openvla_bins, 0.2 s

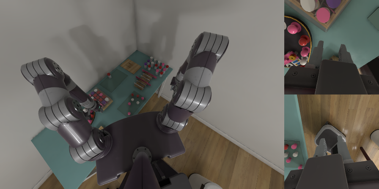R 263 -43 781, 0 45 89, 92 35 -18, 28. L -360 136 792, 0 45 89, 98 16 -8, 40. Base. Head -17 63. Camera 881, 0 -45 -89

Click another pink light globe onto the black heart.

128 128 128 128 128 128 77 168 128 128 129 132 135 108 128 128 128 128 128
